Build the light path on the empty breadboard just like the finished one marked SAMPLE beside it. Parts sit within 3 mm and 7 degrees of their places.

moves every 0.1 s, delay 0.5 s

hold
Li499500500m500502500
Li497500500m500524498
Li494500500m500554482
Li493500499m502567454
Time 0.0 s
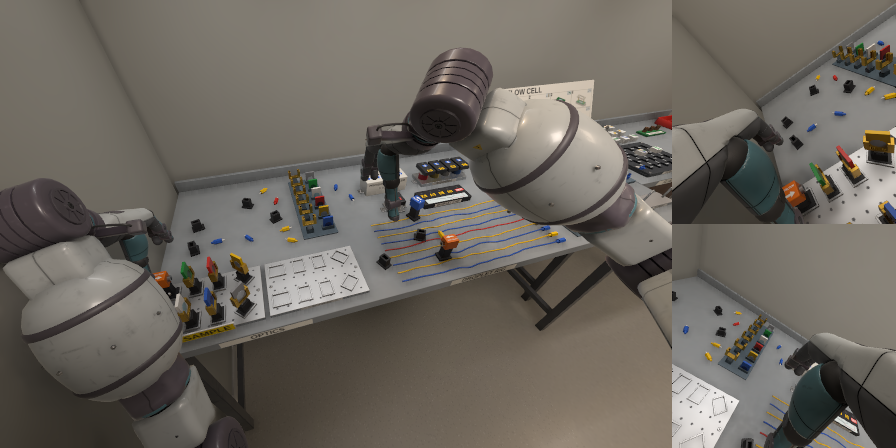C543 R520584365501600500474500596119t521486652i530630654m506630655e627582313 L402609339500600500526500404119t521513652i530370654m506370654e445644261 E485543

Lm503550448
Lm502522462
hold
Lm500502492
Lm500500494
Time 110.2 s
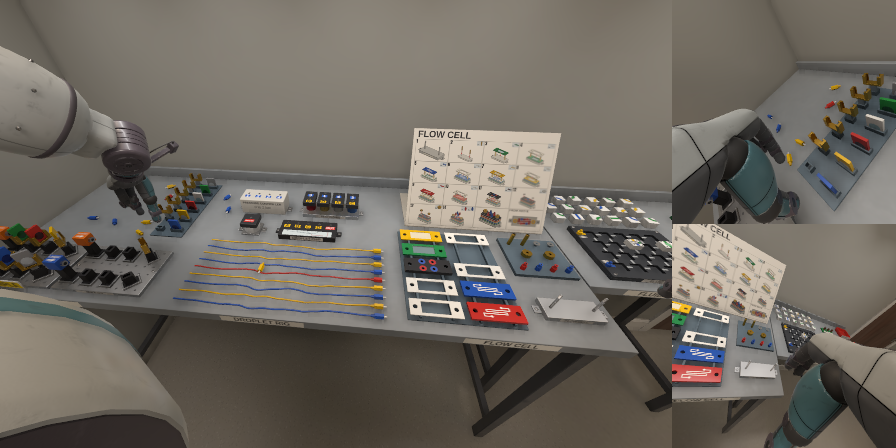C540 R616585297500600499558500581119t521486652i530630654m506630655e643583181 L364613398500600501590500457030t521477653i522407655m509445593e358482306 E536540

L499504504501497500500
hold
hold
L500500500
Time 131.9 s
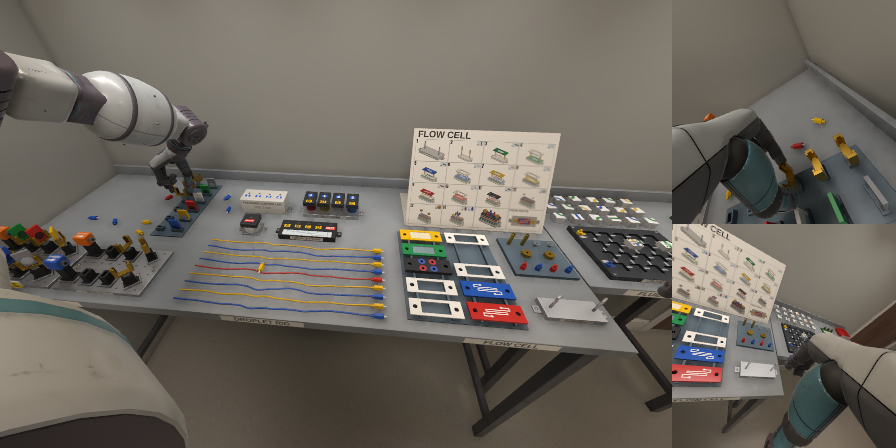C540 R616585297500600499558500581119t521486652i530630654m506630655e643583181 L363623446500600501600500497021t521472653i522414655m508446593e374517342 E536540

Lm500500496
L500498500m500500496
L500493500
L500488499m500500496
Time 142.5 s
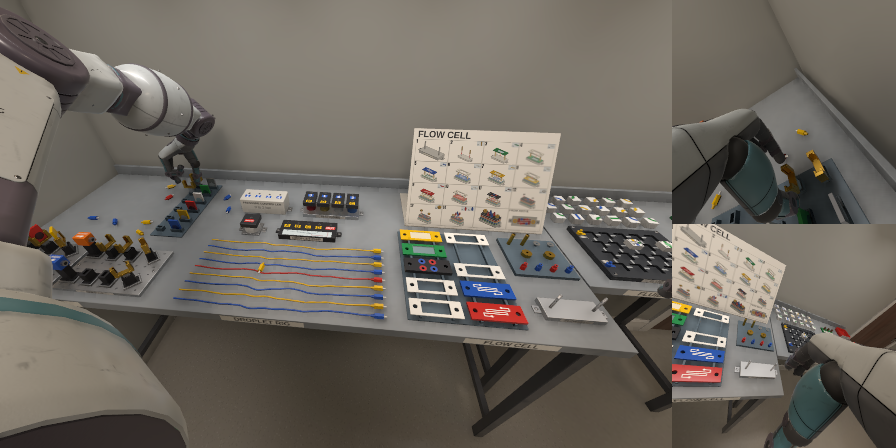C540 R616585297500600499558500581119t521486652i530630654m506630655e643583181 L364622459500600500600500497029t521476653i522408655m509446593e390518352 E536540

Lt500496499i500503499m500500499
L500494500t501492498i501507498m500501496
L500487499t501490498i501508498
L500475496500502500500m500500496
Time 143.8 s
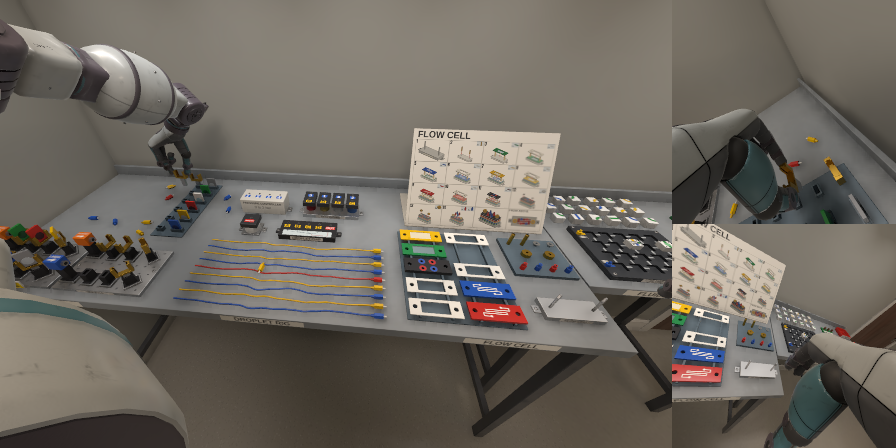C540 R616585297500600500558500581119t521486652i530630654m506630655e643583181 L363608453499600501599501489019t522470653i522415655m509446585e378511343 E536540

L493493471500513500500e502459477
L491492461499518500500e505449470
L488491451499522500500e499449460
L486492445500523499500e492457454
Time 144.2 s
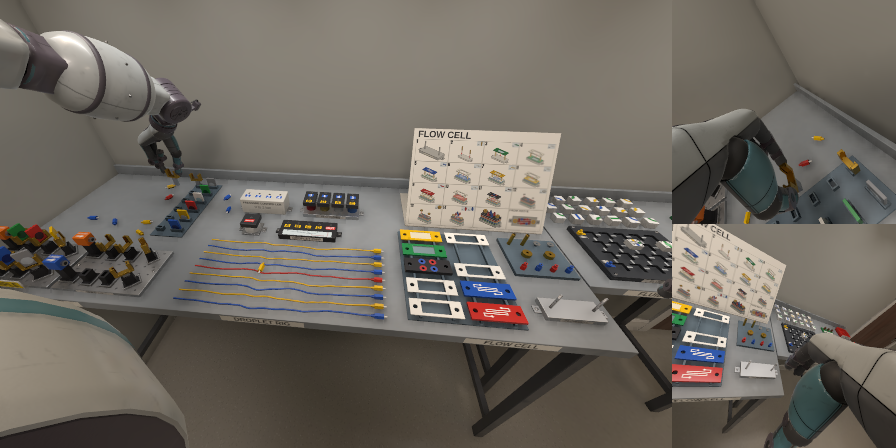C540 R616585297500600499558500581119t521486652i530630654m506630655e643583181 L361604445499600501597501475019t522470653i522415655m509446581e370502333 E536540

L485496444500524499500
L485499445499524500500
L486501446499524500500
L487502447499524499500
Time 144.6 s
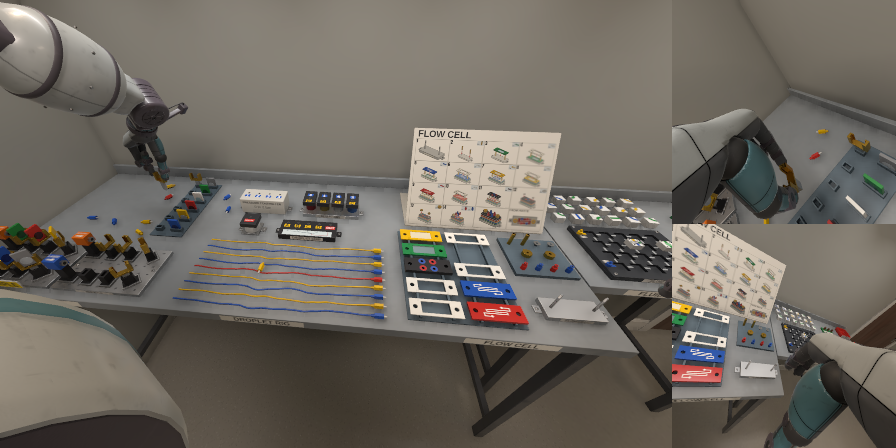C540 R616585297500600499558500581119t521486652i530630654m506630655e643583181 L358601432499600501589501455020t521470653i522415655m509445579e370484322 E536540

L487502446499525499500
L487503445499525500500
L486505445499524500500
L486509447499524499500
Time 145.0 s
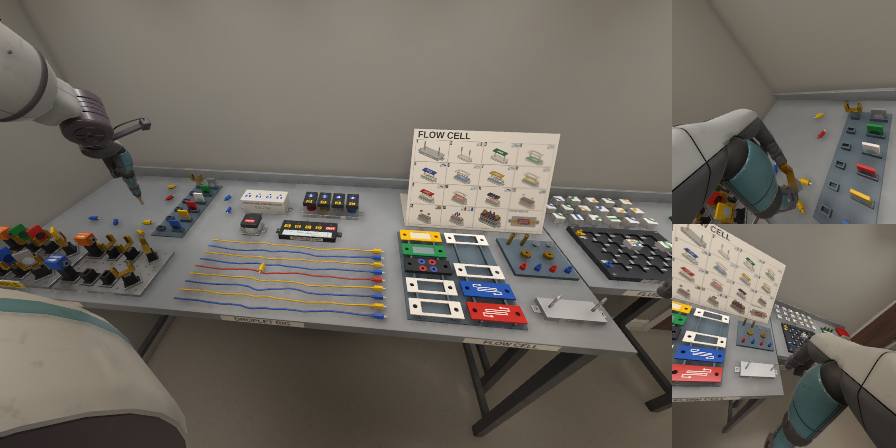C540 R616585297500600500558500581119t521486652i530630654m506630655e643583181 L352599409499600501569502427020t521470653i522415655m509445579e367469303 E536540

L487513450499523499500
L488518456499520500500
L490522465499516500500
L493521481499510500500
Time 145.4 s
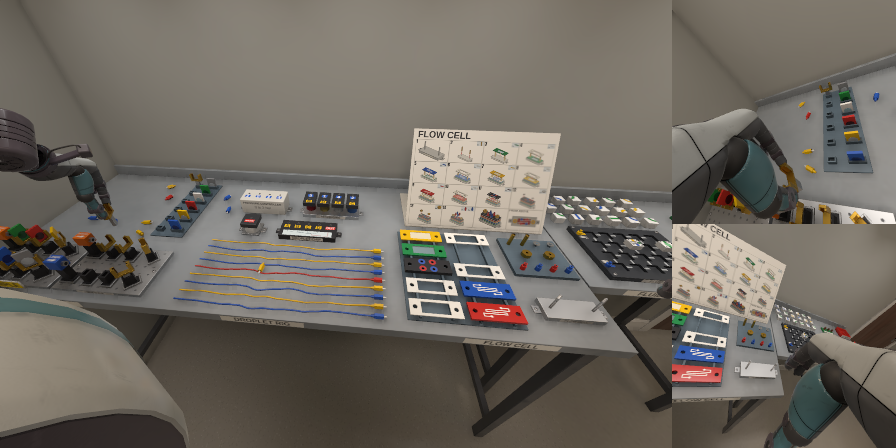C540 R616585297500600500558500581119t521486652i530630654m506630655e643583181 L346600386499600501538501408020t521470653i522415655m509445579e359464282 E536540

L497516494
L499508500
L500502501500500500500
hold
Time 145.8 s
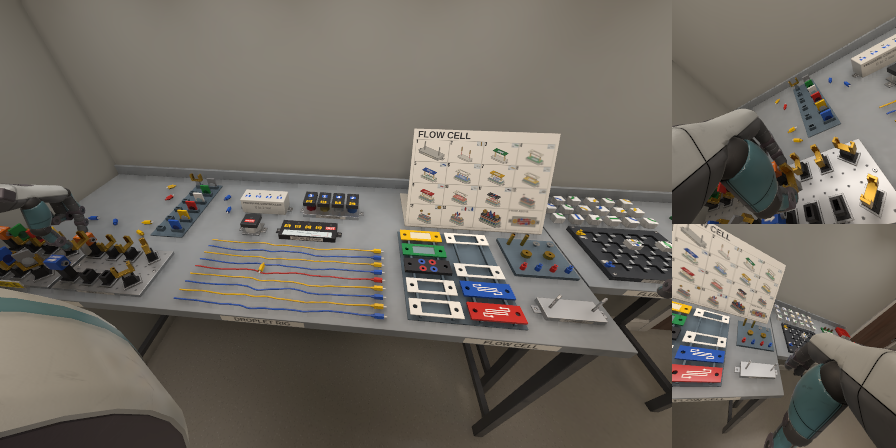C540 R616585297500600500558500581119t521486652i530630654m506630655e643583181 L341606364499600501506501400020t521470653i522415655m509445579e353466265 E536540

hold
hold
hold
L499500501
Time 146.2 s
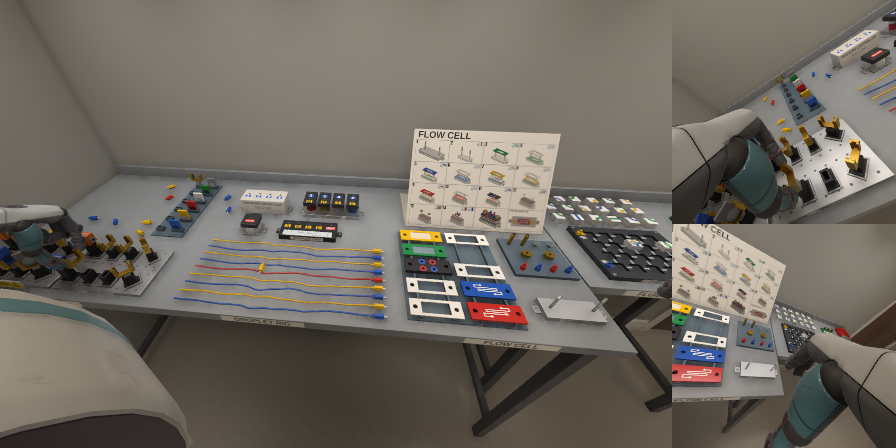C540 R616585297500600499558500581119t521486652i530630654m506630655e643583181 L340613359500600500497500400020t521470653i522415655m509445579e349471262 E536540

hold
hold
L499501500
L499502500501500499500
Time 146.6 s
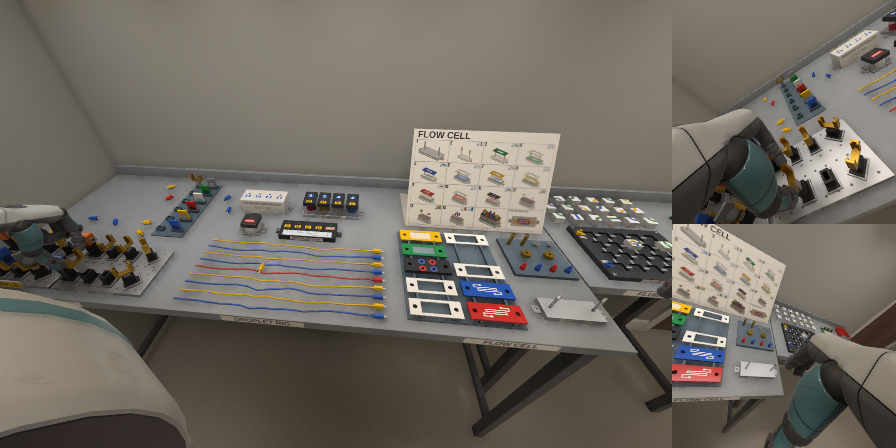C540 R616585297500600499558500581119t521486652i530630654m506630655e643583181 L340612359500600501497501400020t521470653i522415655m509445579e349471262 E536540

L500504500
L500505500
L500505500
L500504500
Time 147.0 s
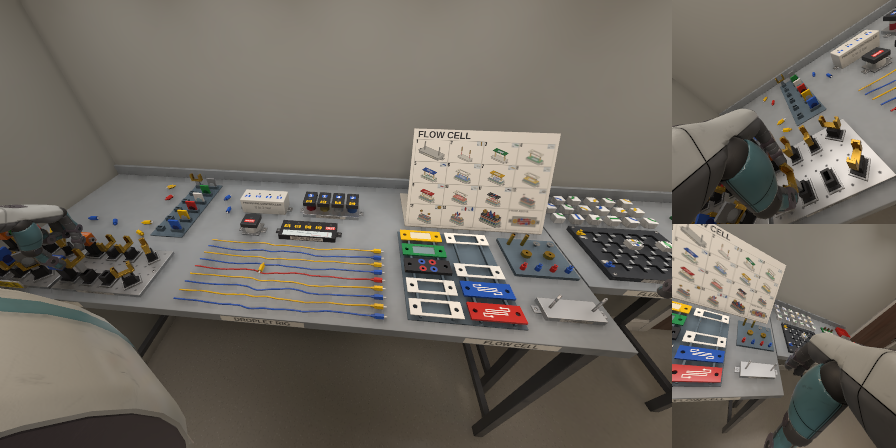C540 R616585297500600499558500581119t521486652i530630654m506630655e643583181 L339612359500600500497500400020t521470653i522415655m509445579e349471263 E536540

L500503500
hold
hold
hold
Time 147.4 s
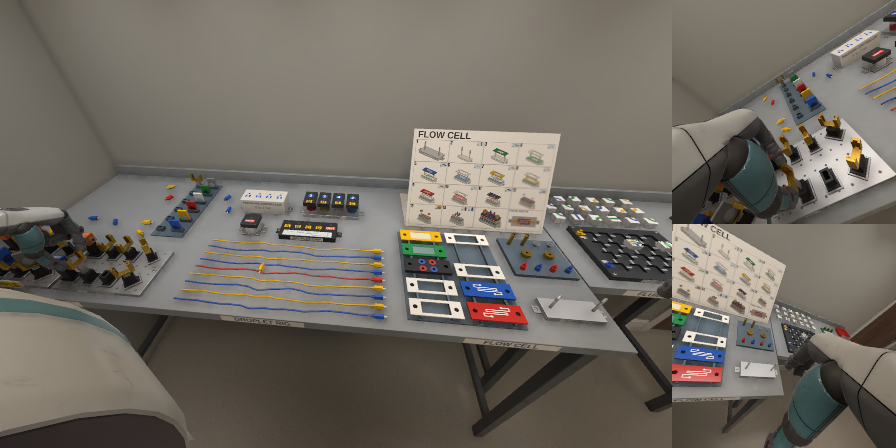C540 R616585297500600499558500581119t521486652i530630654m506630655e643583181 L339614359501600501497501400020t521470653i522415655m509445579e347473262 E536540

hold
hold
L501499499
hold
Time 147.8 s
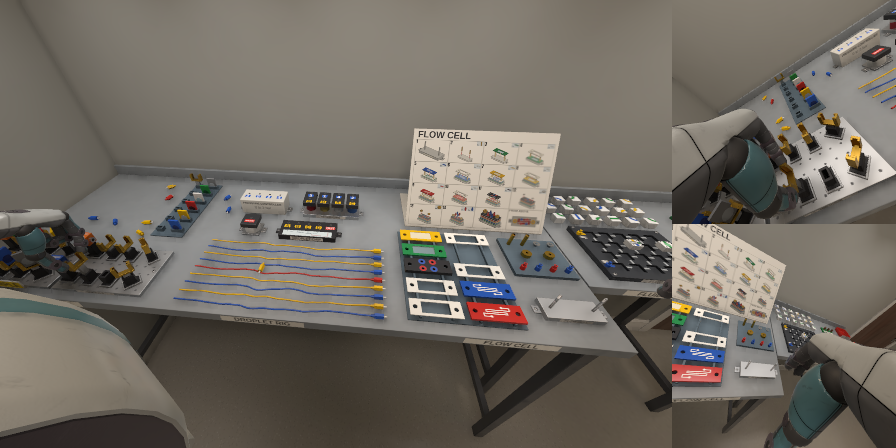C540 R616585297500600499558500581119t521486652i530630654m506630655e643583181 L339615359501600501497501400020t521470653i522415655m509445579e346475261 E536540

hold
L500500500500500499500
hold
L500501500
L500504500
L500507500
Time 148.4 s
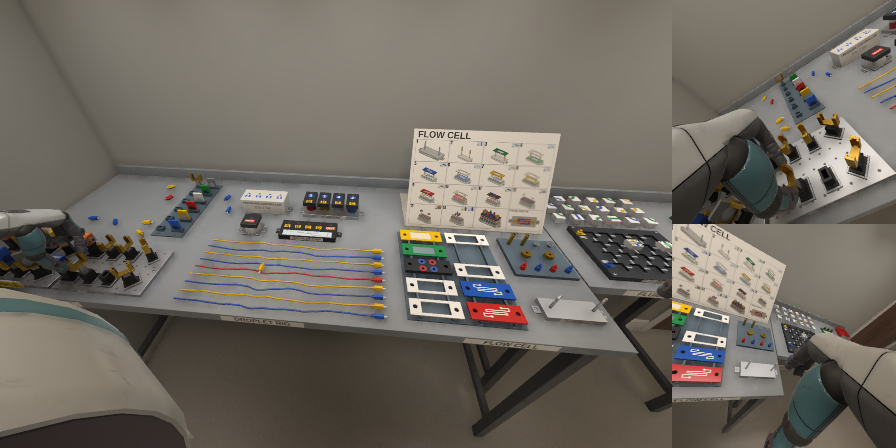C540 R616585297500600499558500581119t521486652i530630654m506630655e643583181 L339615359501600501497501400020t521470653i522415655m509445579e346475261 E536540

L500510500
L500511501
L500509500
L500505500
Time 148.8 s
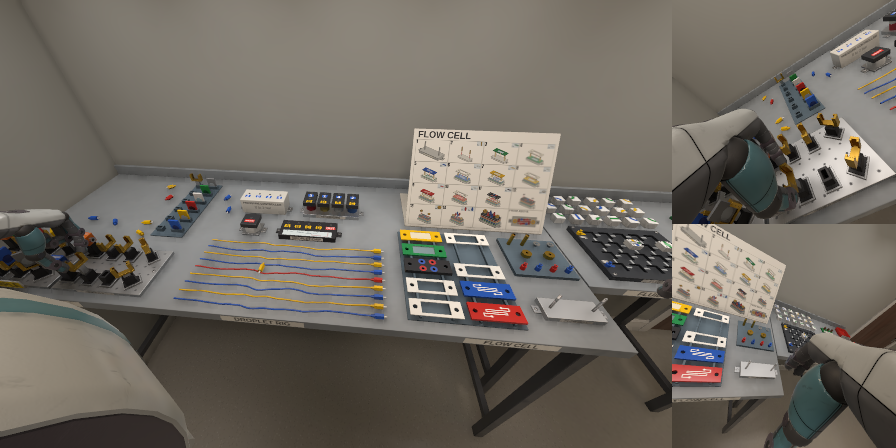C540 R616585297500600499558500581119t521486652i530630654m506630655e643583181 L339615359501600501497501400020t521470653i522415655m509445579e346475261 E536540

hold
L500503500
hold
hold
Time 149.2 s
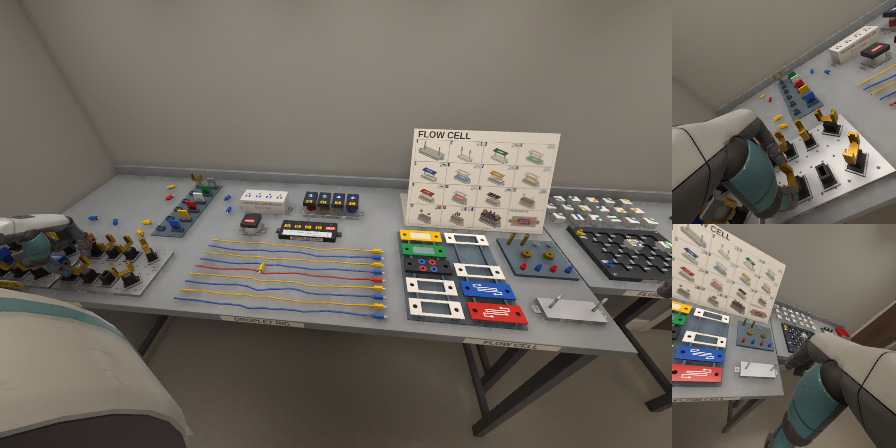C540 R616585297500600499558500581119t521486652i530630654m506630655e643583181 L339619359502600501497501400020t521470653i522415655m509445579e344479261 E536540

Lt501494499i501506499m500499500
Lt500498500i500502500
Lt500501500i500499500m500501500
Lm500501500
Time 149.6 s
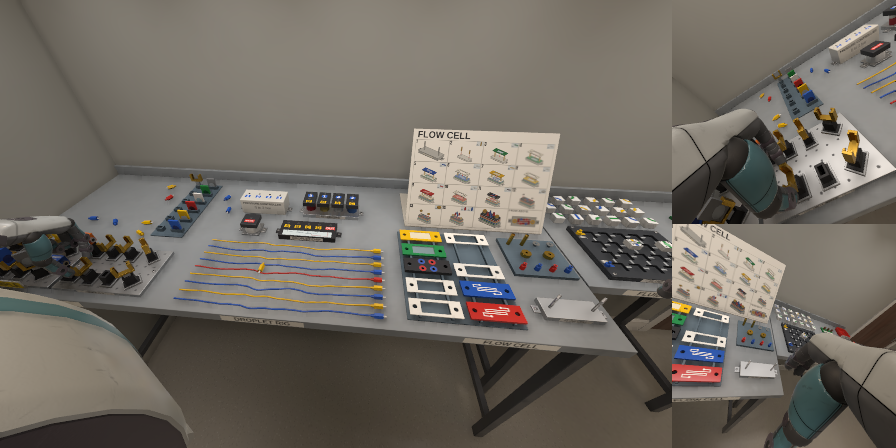C540 R616585297500600499558500581119t521486652i530630654m506630655e643583181 L339620359501600501497501400020t521470653i522415655m509445579e343480261 E536540

Lt500501500i500499500
Lt500501500
Lt500503500i499497500
Lt500504500i499496500
Lt500503500m500500501
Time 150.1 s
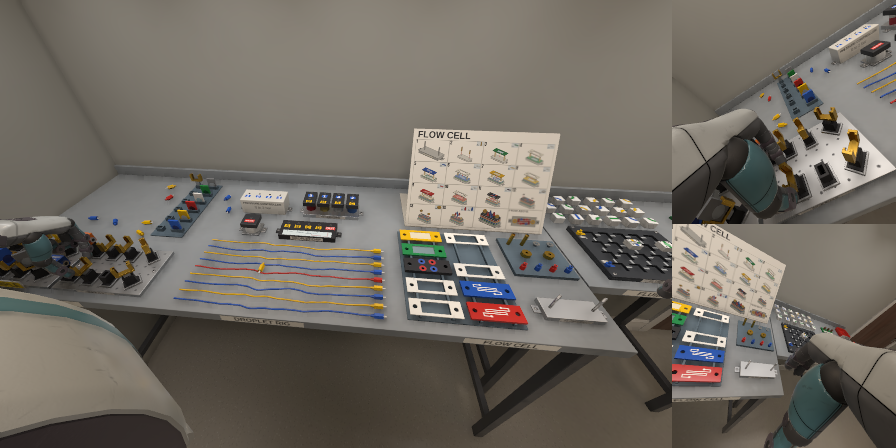C540 R616585297500600499558500581119t521486652i530630654m506630655e643583181 L339620359501600501497501400021t521471653i522414655m509445579e343480261 E536540

Lt500501500i500499500m500501507
L500499500m500502509
L500493500t500501500i500499500m500500510
L500486502500499500500t501500500i500500499m500499507
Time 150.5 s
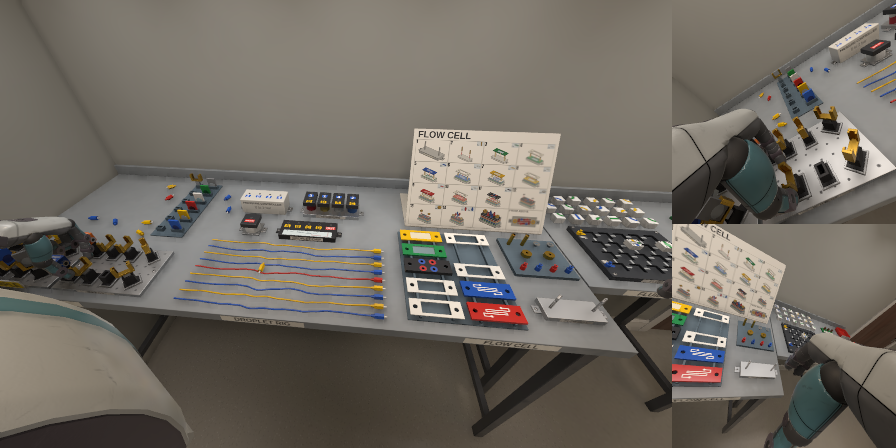C540 R616585297500600499558500581119t521486652i530630654m506630655e643583181 L339621359502600501497501400023t521473653i522412655m509445579e343480261 E536540

L502482509500496500500t501502500i500498499
L505483520500492500500m500499503
L509488536500485501500t500501500
L511493549500480501500
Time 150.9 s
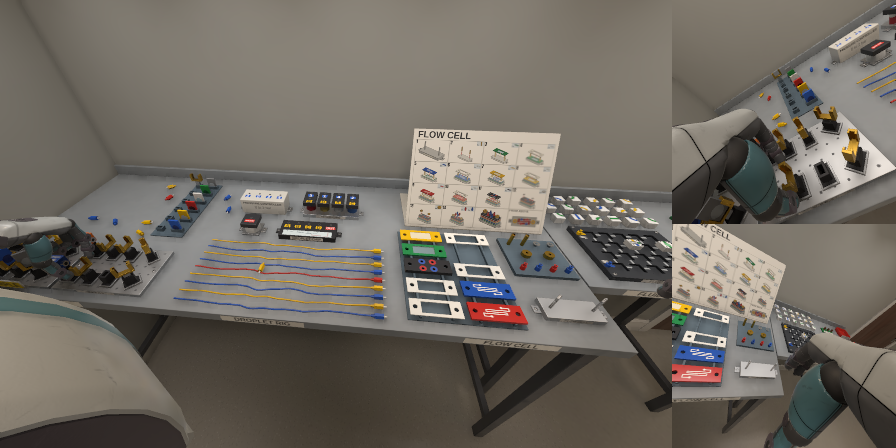C540 R616585297500600499558500581119t521486652i530630654m506630655e643583181 L339621359502600501497501400027t521475653i522409655m509447585e343480261 E536540

L512497555500478500500e502510535
L512498556500478500500e503513540
L513498556500478501500e500519539
L513498556500477501500
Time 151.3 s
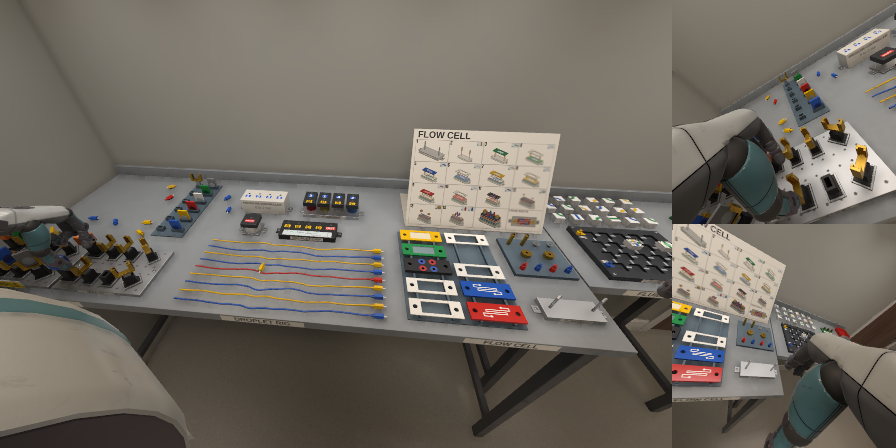C540 R616585297500600499558500581119t521486652i530630654m506630655e643583181 L340614363502600502503502400029t522476653i522408654m509446592e347475264 E536540

L512499556500477501500
L512500557500477501500
L512500557501477501500
L512501557501477501500
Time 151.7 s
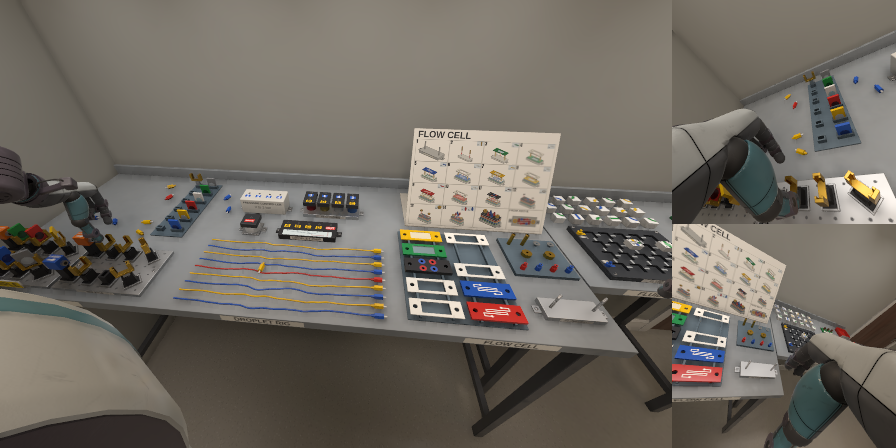C540 R616585297500600499558500581119t521486652i530630654m506630655e643583181 L345611385501600501533501406030t522477653i522407654m509445593e348477278 E536540

L513500557500478501500
L513501555500478501500
L510502546501482502500
L507502536501486502500
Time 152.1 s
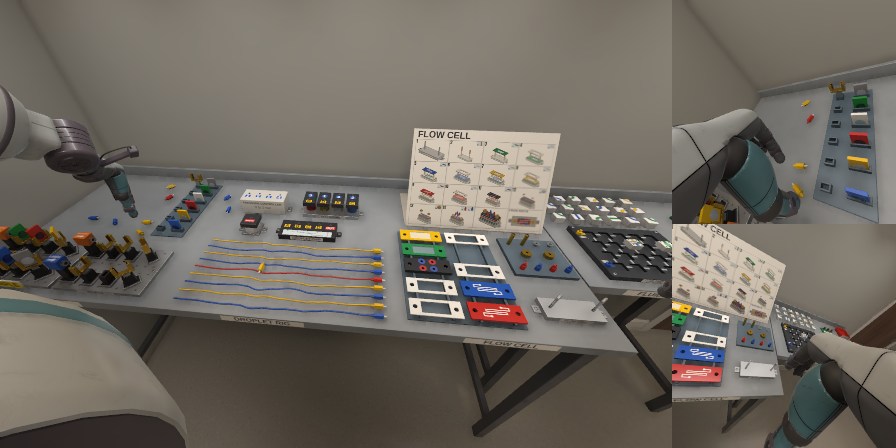C540 R616585297500600499558500581119t521486652i530630654m506630655e643583181 L350611405501600500559500419030t522477653i522407654m509445593e349488296 E536540

L507500531501488501500
L506500528501488501500
L504502526500489501500
L504504525500490501500
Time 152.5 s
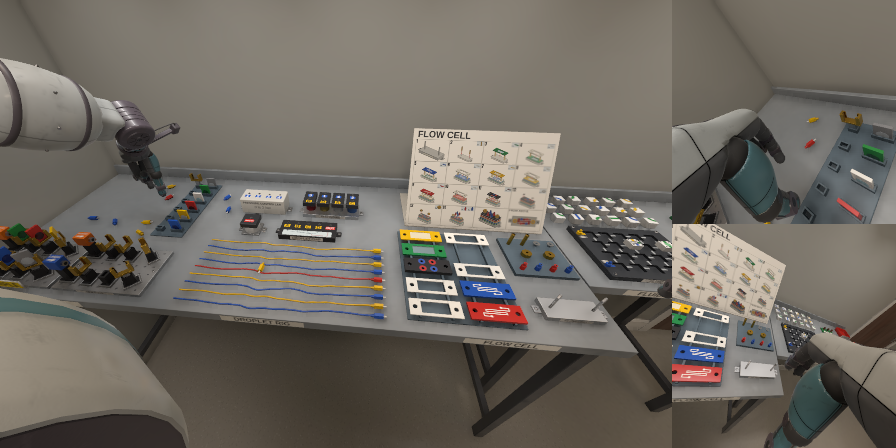C540 R616585297500600499558500581119t521486652i530630654m506630655e643583181 L356611432501600500584500445030t522477653i522407654m509445593e350510314 E536540

L506504525500490501500
L507502525501490501500e541551529
L508501525501490501500e546541530
L508502526500490502500e552530532
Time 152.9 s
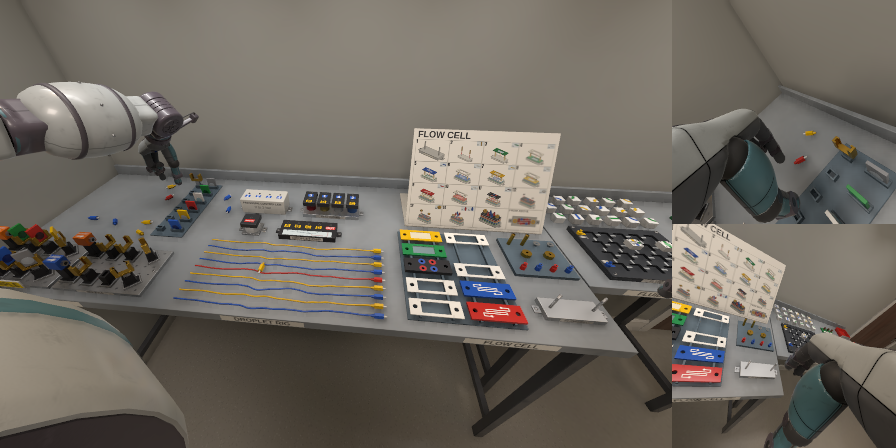C540 R616585297500600499558500581119t521486652i530630654m506630655e643583181 L359611446500600501593500463030t522477653i522407654m509445593e353538325 E536540

L508503527500490502500e555518534
L507503527500490502500e557506534
L507505522500492502500e547498527
L506507515501494502500e533495518
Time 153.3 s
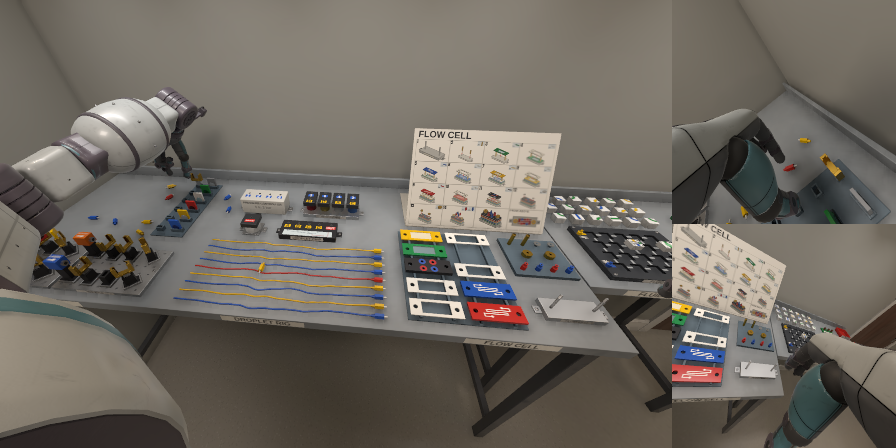C540 R616585297500600499558500581119t521486652i530630654m506630655e643583181 L360612456501600501597499477030t522477653i522407654m509445593e366565335 E536540

L502506508
hold
hold
hold
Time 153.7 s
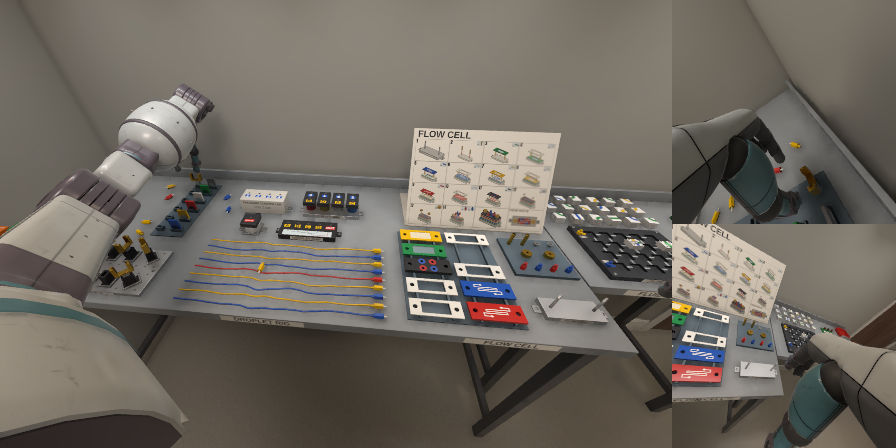C540 R616585297500600499558500581119t521486652i530630654m506630655e643583181 L362613466501600500600499492030t522477653i522407654m509445593e388573349 E536540

hold
hold
L500504500
L499509500
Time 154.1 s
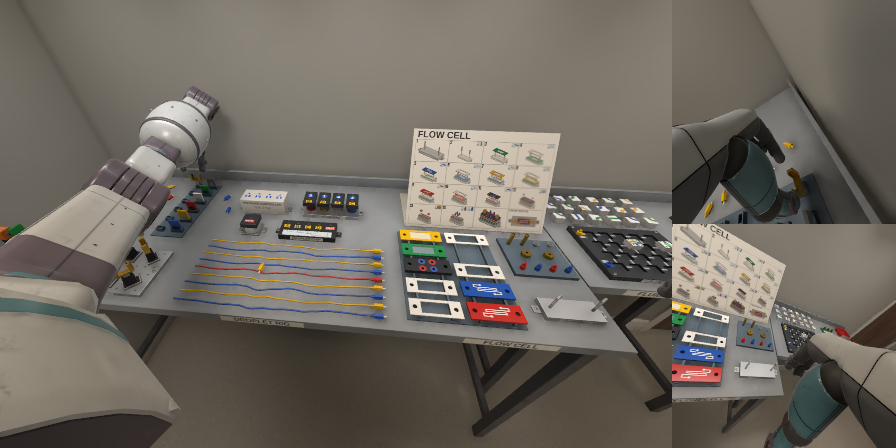C540 R616585297500600499558500581119t521486652i530630654m506630655e643583181 L364616470500600500600500498030t522477653i522407654m509445593e398571354 E536540

L499514500
L499515500t500497500i500501500
L500513500t500494500i500504501
L501508500
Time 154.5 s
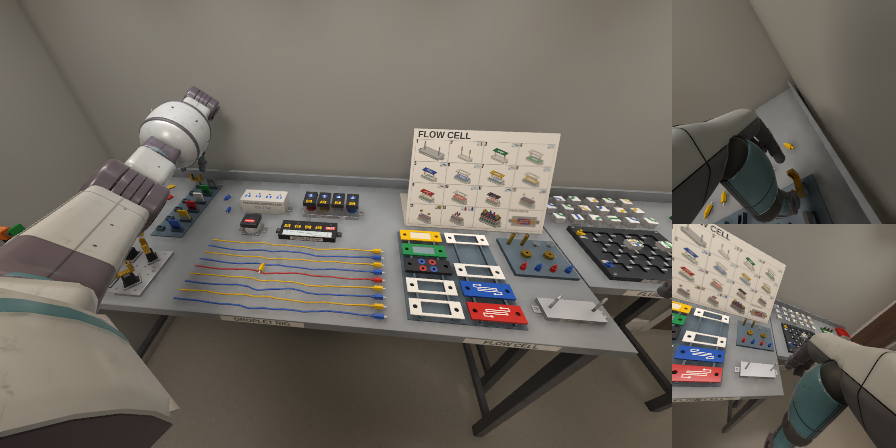C540 R616585297500600499558500581119t521486652i530630654m506630655e643583181 L364616470499600501600501497030t522477653i522407654m509445593e397572354 E536540

L501504500t500495500i501504500
L500501500t500496500i501506500
Lt500501500i501507500
Lt499500500i500501500
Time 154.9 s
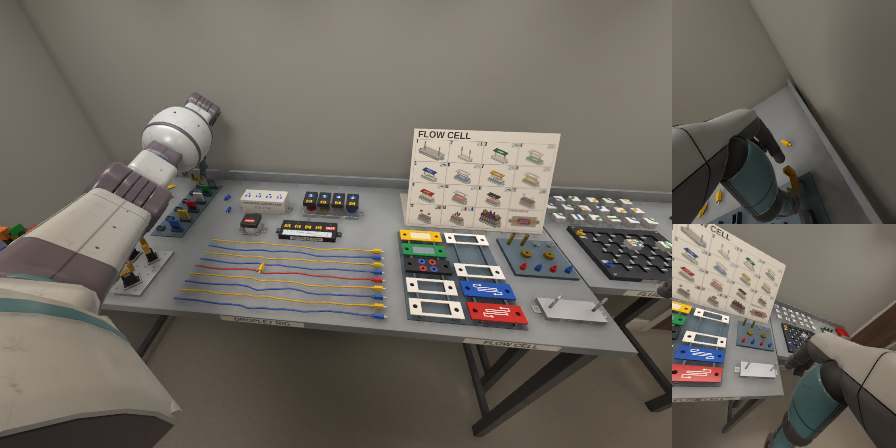C540 R616585297500600499558500581119t521486652i530630654m506630655e643583181 L364620470499600501600501497030t522477653i522407654m509445593e398573354 E536540

L500499500t500496499i500503499m500500499
L500494500t500490498i500505498m500500496
L500486500t501489498i501508498
L500475496500501500500m500500496
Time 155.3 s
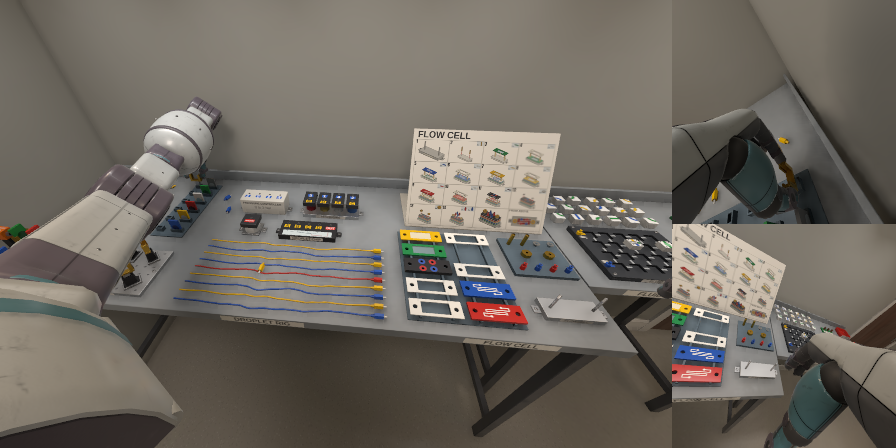C540 R616585297500600499558500581119t521486652i530630654m506630655e643583181 L364623471499600501600501497021t522470653i523412655m509445593e398574354 E536540

L499468491500503500500t501490498i501509498m500500496
L496470482500507500500m500500496e460498481
L496476475499510499500m500500496e450498471
L495480471499511499500m500500496e449495469
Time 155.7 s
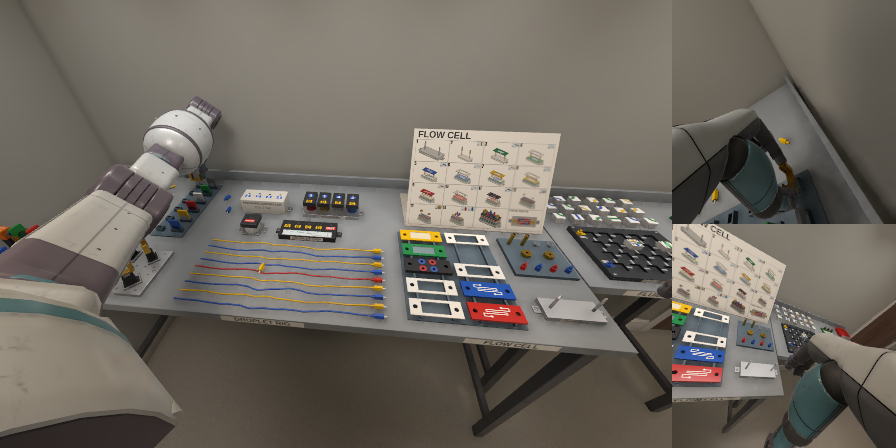C540 R616585297500600499558500581119t521486652i530630654m506630655e643583181 L364622470499600501600501497020t521470653i522413655m509445592e398574354 E536540

L497485476499509499500
L498491482499507499500m500500496
L499496486499506499500
L498497486500506499500
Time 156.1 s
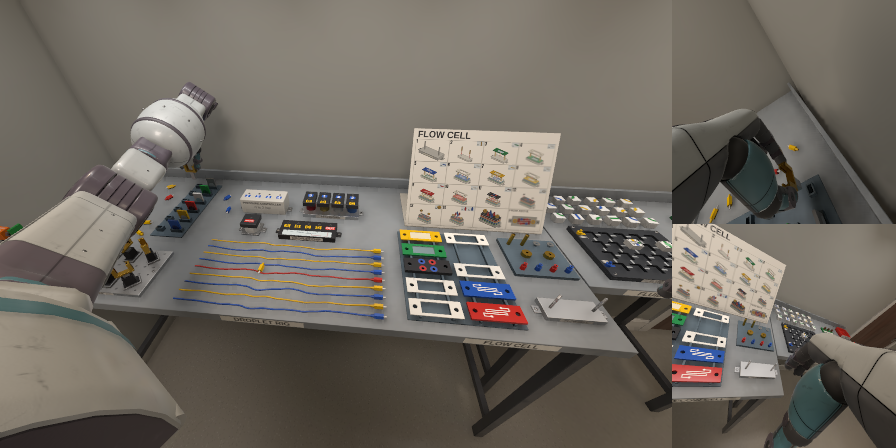C540 R616585297500600499558500581119t521486652i530630654m506630655e643583181 L363610467499600501600501492019t521469653i522414654m509445586e389573349 E536540

L497496485500506499500m500499498
L497495485499505499500
L498495485499505499500
L500497486500506499500e482492484
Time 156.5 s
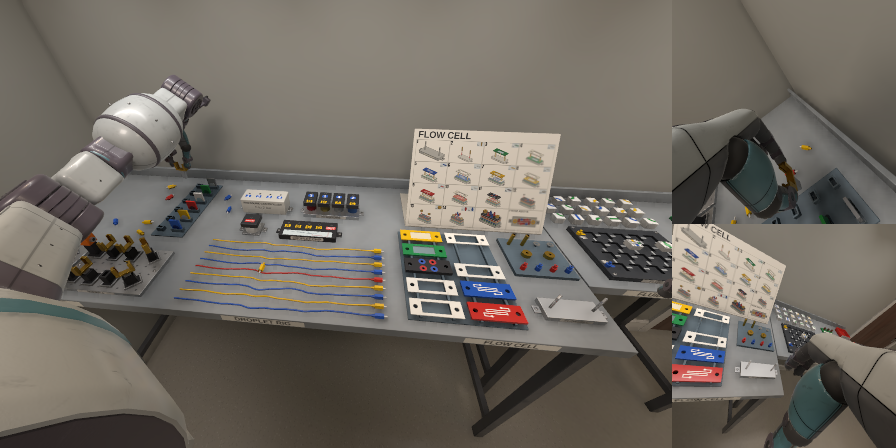C540 R616585297500600500558500581119t521486652i530630654m506630655e643583181 L362604457499600501598502479019t521469653i522414654m509445582e372571339 E536540

L499497487500506500500e486500485
L499498487499505500500e490508485
L499497487500505499500e492512487
L498499486500505499500e494519486
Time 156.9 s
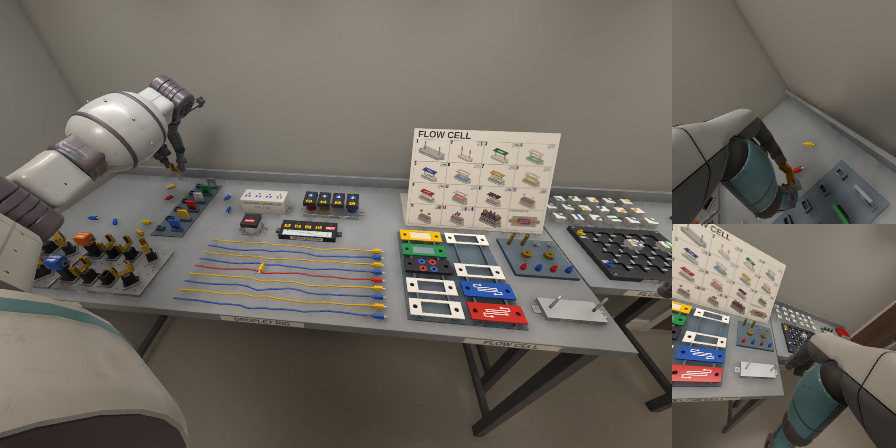C540 R616585297500600500558500581119t521486652i530630654m506630655e643583181 L361603451499600501596501471020t521469653i522414654m509444579e362566331 E536540

L498499486499505500500e497523487
L498498486499505500500e498523487
L499498486500506500500
L498498480500508500500
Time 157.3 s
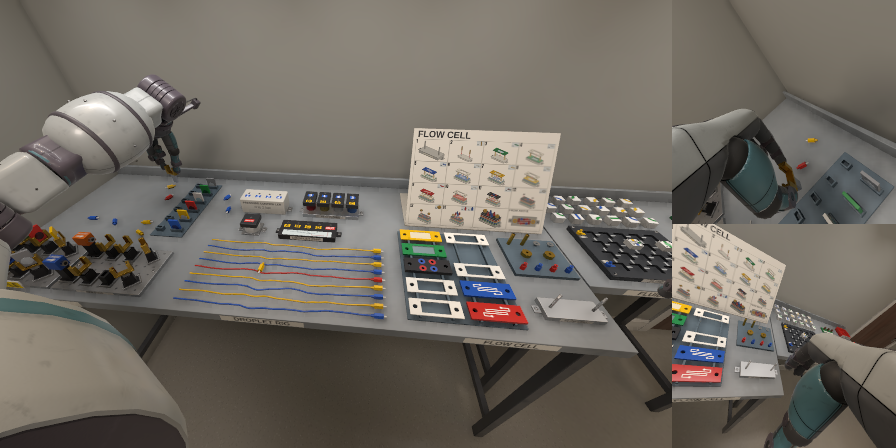C540 R616585297500600500558500581119t521486652i530630654m506630655e643583181 L361601445499600501593501463020t521469653i522414654m509444579e356565325 E536540

L497498465499514500500
L495498451499520500500
L493498444500522500500
L494498443500522500500
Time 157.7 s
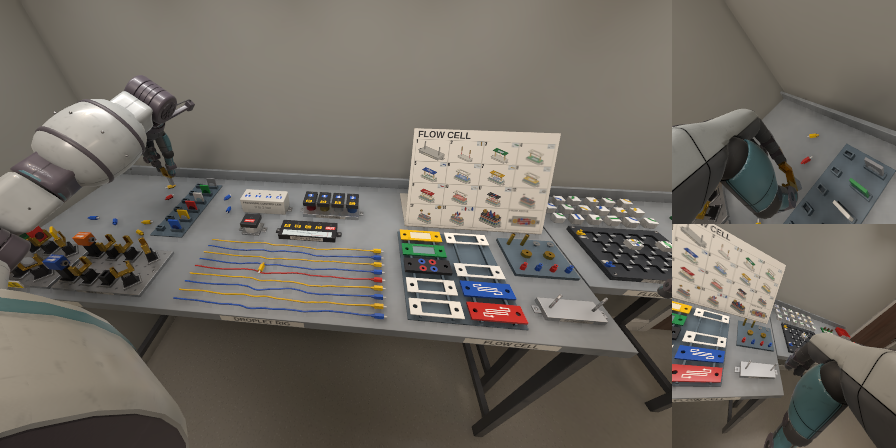C540 R616585297500600499558500581119t521486652i530630654m506630655e643583181 L361600440500600501590500456020t521469653i522414654m509444579e354574319 E536540

L495500444499522500500
L495501446499522500500e496528448
L495503446499522500500
L495503445499523499500
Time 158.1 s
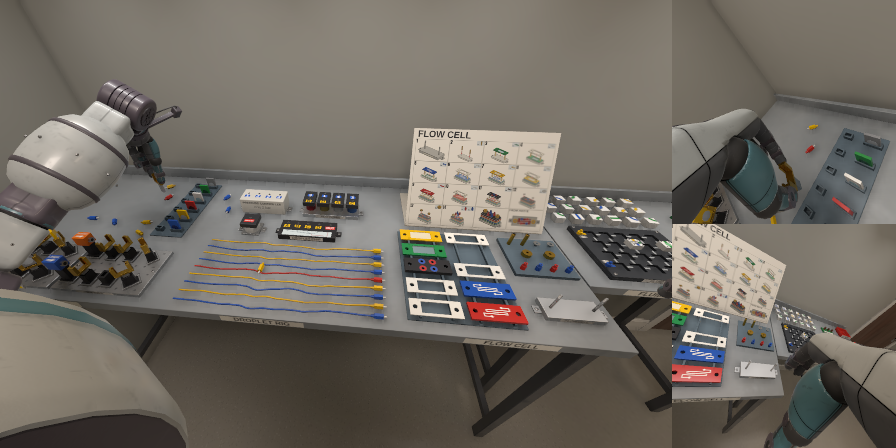C540 R616585297500600499558501581119t521486652i530630654m506630655e643583181 L360599426500600501579501439020t521469653i522414654m509444579e351588305 E536540

L496505445499523499500
L496507446499522499500
L497510447499522499500
L497514449498521499500
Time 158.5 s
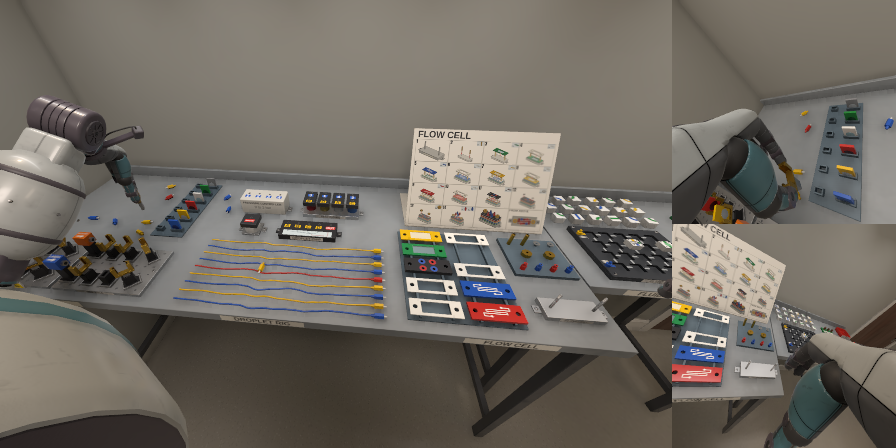C540 R616585297500600500558500581119t521486652i530630654m506630655e643583181 L357599402499600502556502417020t521469653i522414654m509444579e349604283 E536540

L497520455498519499500
L498523466499515499500
L499522481499509499500
L500516494
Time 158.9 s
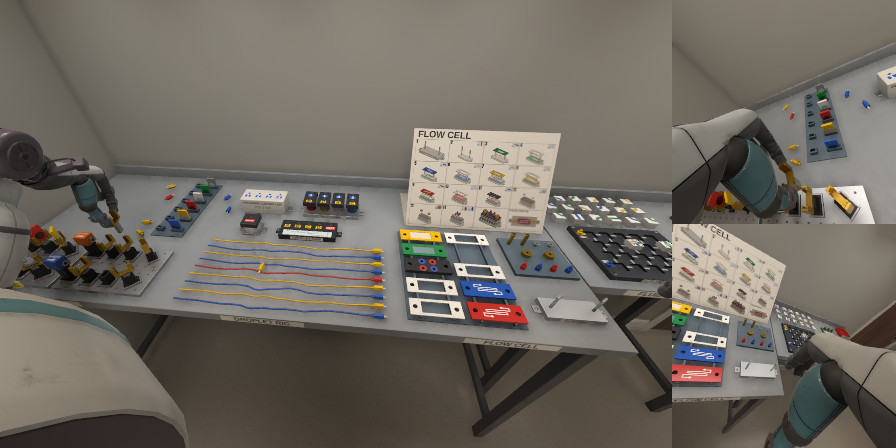C540 R616585297500600500558500581119t521486652i530630654m506630655e643583181 L355601379499600502526502404020t521469653i522414654m509444579e351614261 E536540

L501508500
hold
hold
hold
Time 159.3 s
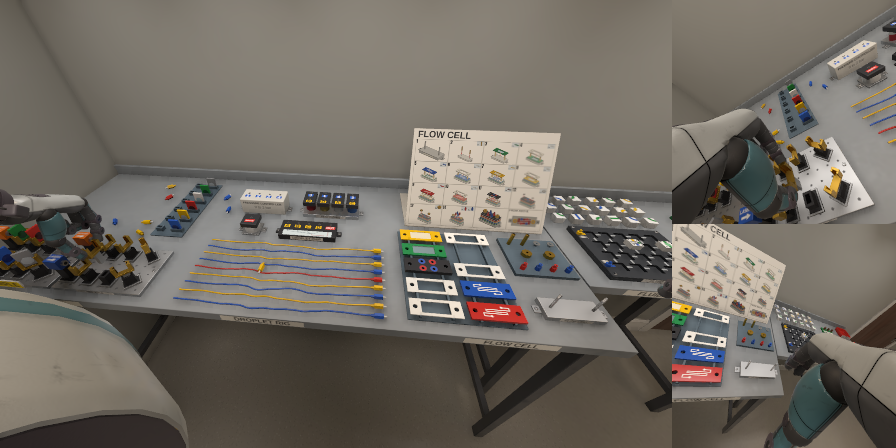C540 R616585297500600500558500581119t521486652i530630654m506630655e643583181 L353608360498600501500501400020t521469653i522414654m509444579e355620242 E536540

L499501499500501499500
L498503499501501498500
L498504499
L500505499
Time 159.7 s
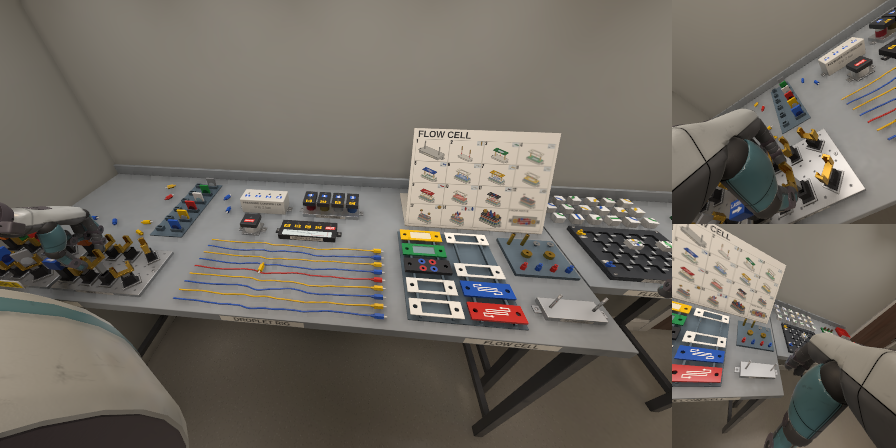C540 R616585297500600499558500581119t521486652i530630654m506630655e643583181 L353612358499600500497500400020t521469653i522414654m509444579e356621239 E536540

L501505500
L500504500
L500502500
L500501500
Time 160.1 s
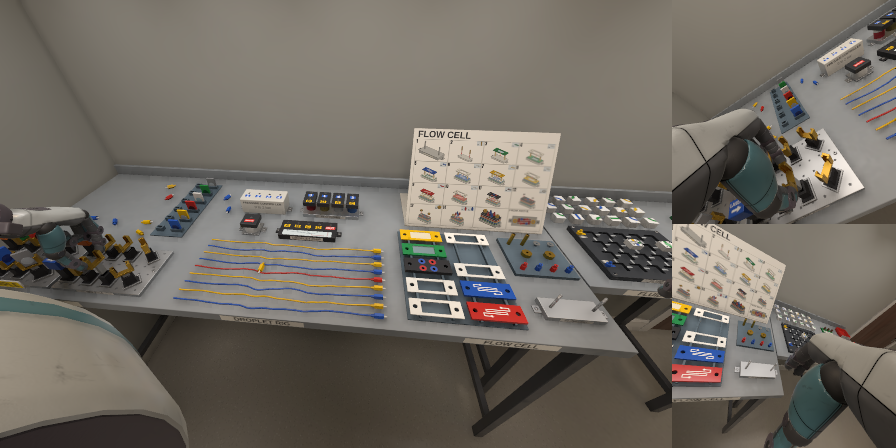C540 R616585297500600499558500581119t521486652i530630654m506630655e643583181 L352613358500600501496501400020t521469653i522414654m509444579e357622238 E536540

hold
hold
L500503500
L500507500
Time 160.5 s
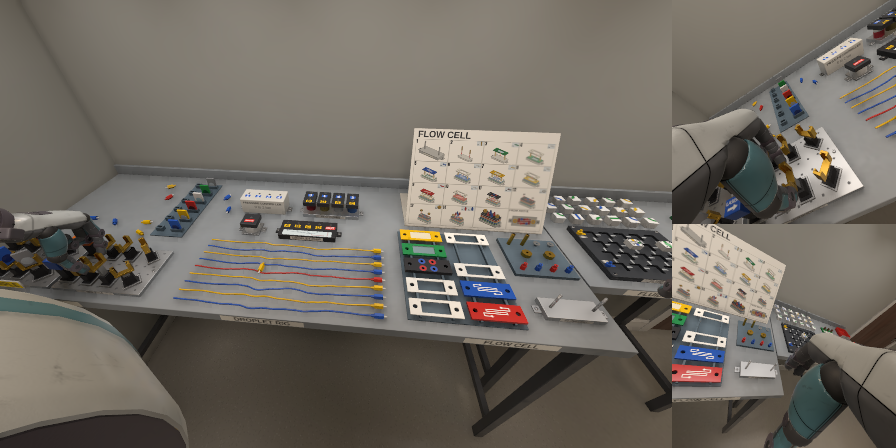C540 R616585297500600499558500581119t521486652i530630654m506630655e643583181 L352615358501600501496501400020t521469653i522414654m509444579e358623237 E536540

L500510500
L500511500
L500509500
L500506500
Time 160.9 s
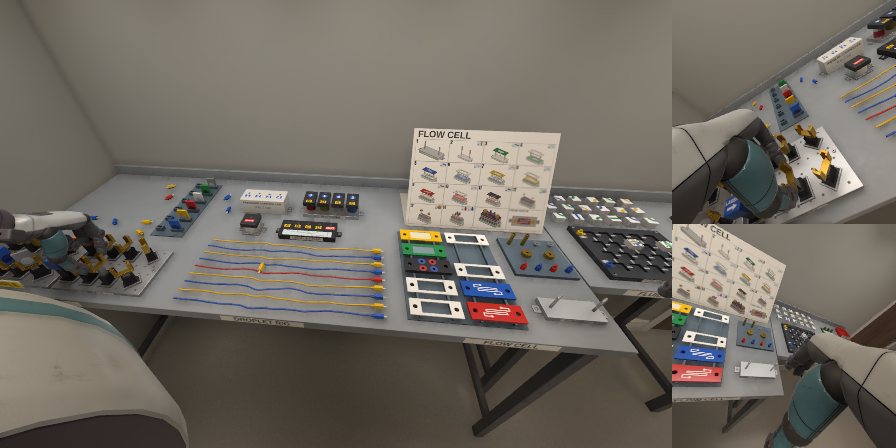C540 R616585297500600499558500581119t521486652i530630654m506630655e643583181 L352615358501600501496501400020t521469653i522414654m509444579e358623237 E536540

hold
hold
hold
Lt501496499i501504499
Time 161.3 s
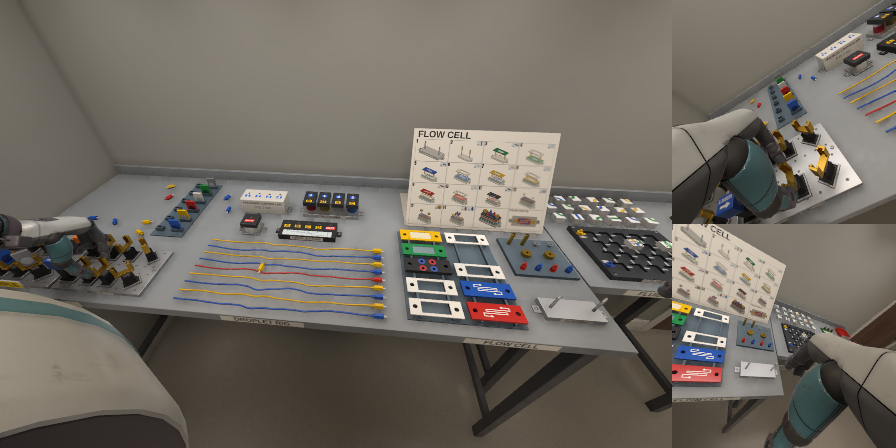C540 R616585297500600499558500581119t521486652i530630654m506630655e643583181 L352620358501600501496501400020t521469653i522414654m509444579e359624236 E536540

Lt500499500i500500501
Lt500501500i500499500
hold
Lt500501500i500500499
Lt500501500i500499500
Lt500502500i499498500
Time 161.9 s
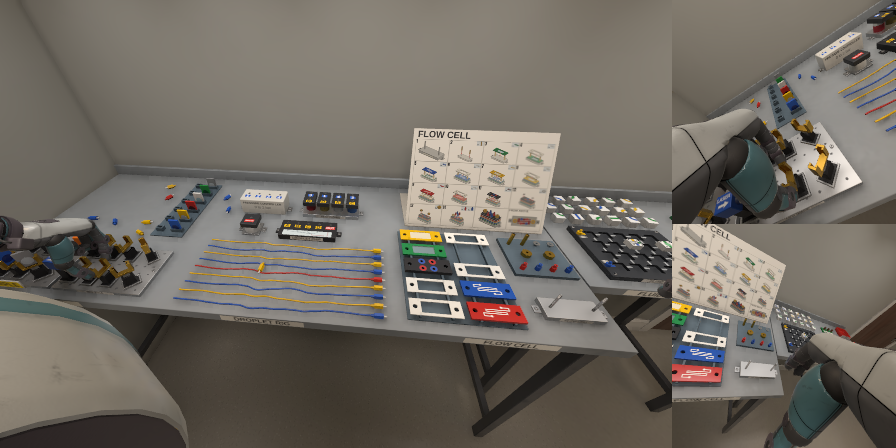C540 R616585297500600499558500581119t521486652i530630654m506630655e643583181 L352620358501600501496501400020t521469653i522414654m509444579e360625235 E536540

hold
L500497500t500502500i499498500
L500492500t500503500i500499500m500501506
L501486503t500496500i500503500m499502514
L503481508t500492500i501507500
